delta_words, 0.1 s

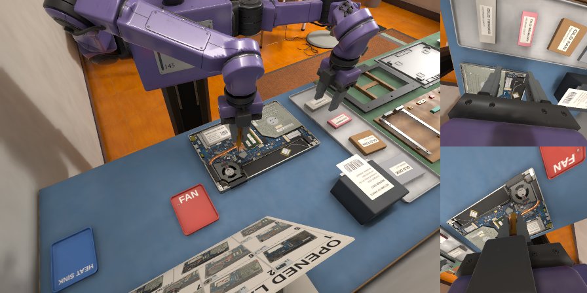R 30 452 394, 0 100 0, -99 0 -15, 16. L 304 469 540, 0 100 0, 46 0 -89, 50. Base. Camera 1390, -3 78 62, 100 4 0

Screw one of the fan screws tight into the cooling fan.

R left 2 near 1 ccw 43 close 16 L right 0
